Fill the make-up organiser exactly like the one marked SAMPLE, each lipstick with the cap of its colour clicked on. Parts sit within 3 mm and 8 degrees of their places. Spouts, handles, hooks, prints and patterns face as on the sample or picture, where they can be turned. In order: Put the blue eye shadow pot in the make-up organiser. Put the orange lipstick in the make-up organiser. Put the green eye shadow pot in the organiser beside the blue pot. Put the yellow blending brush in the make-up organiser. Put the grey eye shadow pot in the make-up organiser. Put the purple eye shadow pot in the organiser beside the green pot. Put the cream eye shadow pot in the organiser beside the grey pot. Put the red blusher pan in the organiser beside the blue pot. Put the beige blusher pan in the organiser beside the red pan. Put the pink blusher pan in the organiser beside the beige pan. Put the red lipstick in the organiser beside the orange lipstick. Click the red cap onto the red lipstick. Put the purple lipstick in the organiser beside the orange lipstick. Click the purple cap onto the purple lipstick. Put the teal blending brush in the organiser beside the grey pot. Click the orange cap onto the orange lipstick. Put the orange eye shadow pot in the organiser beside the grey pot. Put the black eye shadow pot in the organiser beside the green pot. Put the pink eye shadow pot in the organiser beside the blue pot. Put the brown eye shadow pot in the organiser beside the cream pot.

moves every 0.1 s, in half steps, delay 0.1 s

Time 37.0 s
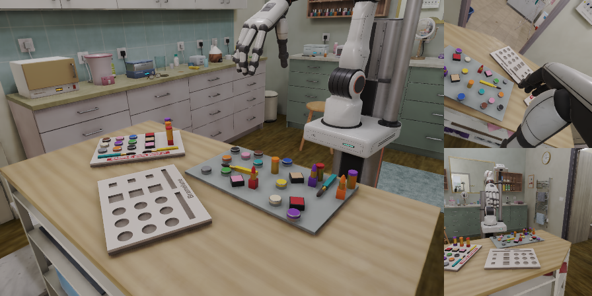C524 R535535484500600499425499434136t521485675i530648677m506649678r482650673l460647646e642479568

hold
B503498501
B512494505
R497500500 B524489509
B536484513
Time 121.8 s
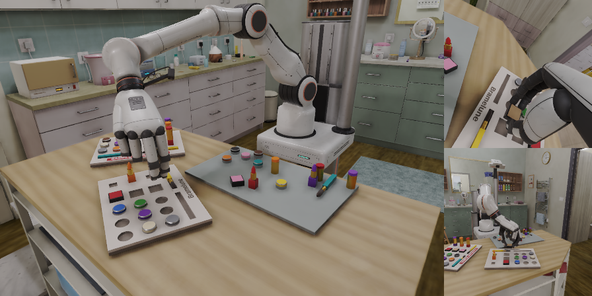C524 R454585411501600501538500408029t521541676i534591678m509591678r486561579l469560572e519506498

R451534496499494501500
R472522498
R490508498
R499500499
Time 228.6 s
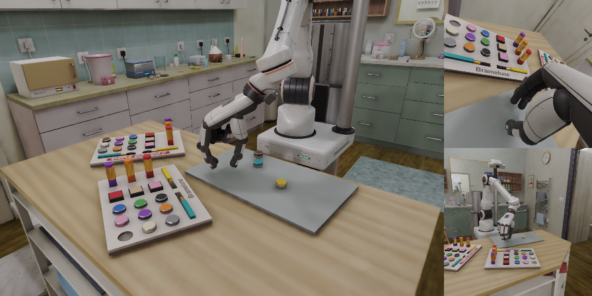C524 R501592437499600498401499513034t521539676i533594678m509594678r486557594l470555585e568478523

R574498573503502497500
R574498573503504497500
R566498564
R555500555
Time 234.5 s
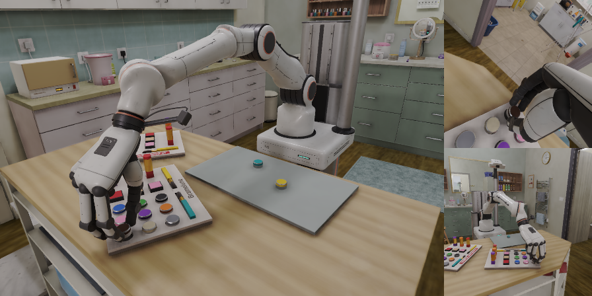C524 R447593369500600500451500413021t521546676i534589678m509588677r486561580l469559572e525517479

hold
R503500503
R503504506
R503504506
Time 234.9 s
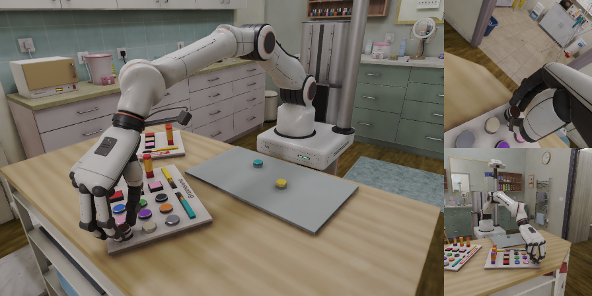C524 R447593369500600500451500413021t521546676i534588678m509588677r486561580l469560572e525517479

R501504504
R501504501
R501504501t500508498i499495498m500497499
R501502501t500503500i500498500m500499500
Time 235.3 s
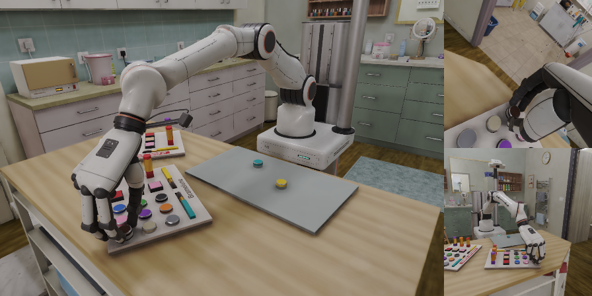C524 R447595370500600500451500413021t521546676i534588678m509588677r486561580l469560572e525517479

R500500503t500499500i500501500m500501500
Ri500502500m500501500
Rt501499500i500503500m500502500
Rt501498500i500503500m500503500
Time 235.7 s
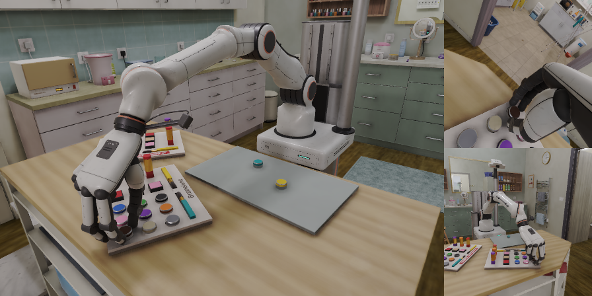C524 R447595370500600500451500413024t521544676i534589678m509589677r486561580l469560572e525517479

R501498501t500497500i500504501m500503500
R501490501
R501478504t500499500i500505501
R502458511t500494500i500509499m500507500r500498506l500500503
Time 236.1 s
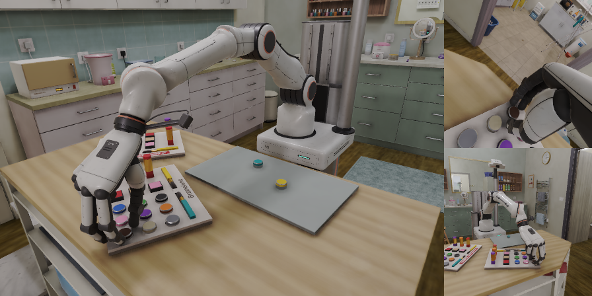C524 R447595370500600500451500413030t521541676i534593679m509592678r486561580l469560572e525517479

R503440524t500488500i500512499m500513500r500498505l501497507
R506430540t500486500i500511499m500513500r500496506l502495506
R510428556r500498507l501497506
R512428564r500499506l500501504
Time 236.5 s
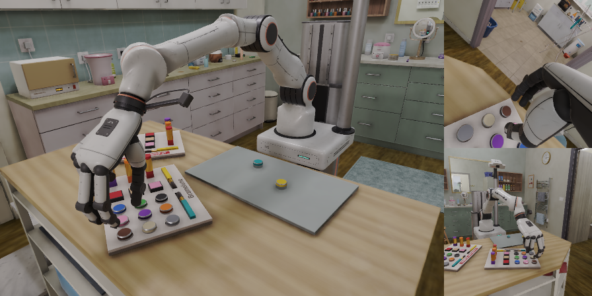C524 R448583374500600500451500413053t521530676i534605678m509604678r486558585l469557578e527510484

R512428567m500501500r500501505l500501504
R512428567r500500503
R512432567r500500502
R511442560l501499501
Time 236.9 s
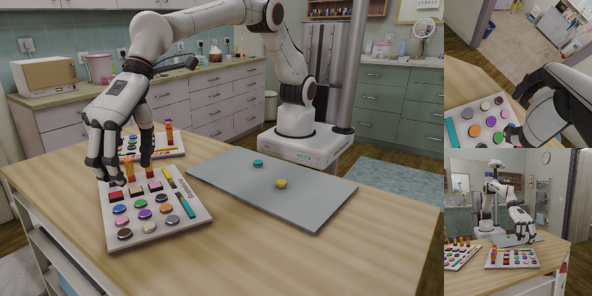C524 R450568388499600499451499413060t521526676i534607678m509607678r486557592l469556583e533498495

R510458547
R505478530
R502492517
R501500507
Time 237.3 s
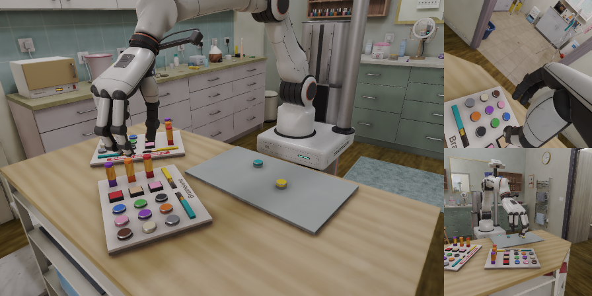C524 R452559398500600499451499413060t521526676i534607678m509607678r486557593l470555584e538492502

hold
hold
hold
hold
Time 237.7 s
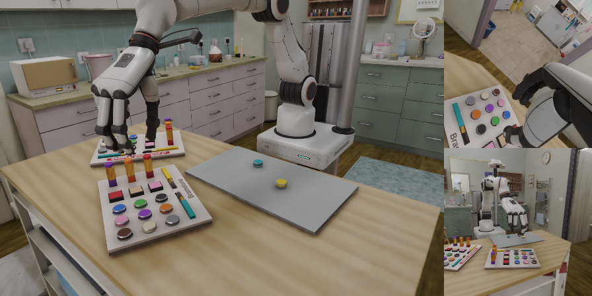C524 R452559399500600500451500413060t521526676i534607678m509607678r486557593l470555584e538492502

hold
hold
hold
hold
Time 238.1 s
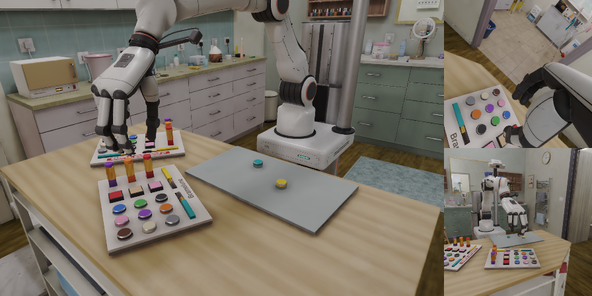C524 R452559399500600500451500413060t521526676i534607678m509607678r486557593l470555584e538492502

done
